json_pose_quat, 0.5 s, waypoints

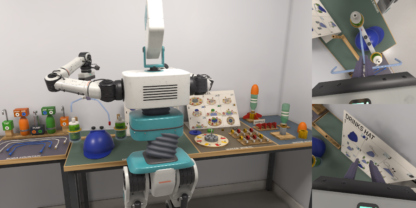R 549 -96 256, 36 21 -91, 51 -86 0, 42. L 436 350 325, -1 -2 -100, -89 46 0, 7. Base. Camera -1192 276 693, 94 -21 -26, -22 -97 -1
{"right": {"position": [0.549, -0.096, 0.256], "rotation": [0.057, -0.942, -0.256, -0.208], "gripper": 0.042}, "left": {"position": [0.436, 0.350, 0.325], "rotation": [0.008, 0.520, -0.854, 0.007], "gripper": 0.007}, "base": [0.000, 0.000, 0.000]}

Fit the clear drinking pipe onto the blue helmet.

{"right": {"position": [0.548, -0.096, 0.256]}, "left": {"position": [0.393, 0.341, 0.321], "rotation": [0.018, 0.269, -0.963, 0.002], "gripper": 0.000}}
